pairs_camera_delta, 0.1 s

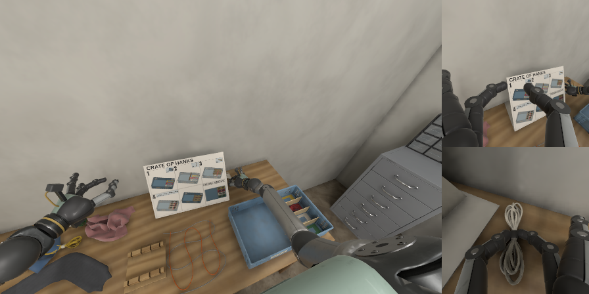R 77 216 988, -44 5 89, 75 -52 41, 9, tips 0 -16 145, 23 94 136, 0 10 146, -23 94 136. L -390 122 505, 17 -46 87, 99 11 -13, 28, tips 0 24 145, 23 -103 129, 0 -22 147, -23 -102 129. Base. Camera 816, 0 -77 -64

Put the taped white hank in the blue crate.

R: position x=+9 y=-18 z=-12 rotation rx=-0.1 ry=+0.2 rz=-0.1 grip=-9 thumb thumb_x=+0 thumb_y=+12 thumb_z=-4 index index_x=+0 index_y=-7 index_z=+5 middle middle_x=+0 middle_y=-16 middle_z=-8 ring ring_x=+0 ring_y=-7 ring_z=+5 | L: position x=+0 y=+0 z=+0 thumb thumb_x=+0 thumb_y=+0 thumb_z=+0 index index_x=+0 index_y=+0 index_z=+0 middle middle_x=+0 middle_y=+0 middle_z=+0 ring ring_x=+0 ring_y=+0 ring_z=+0 | base forward=+0 left=+0 turn_left=+0.0
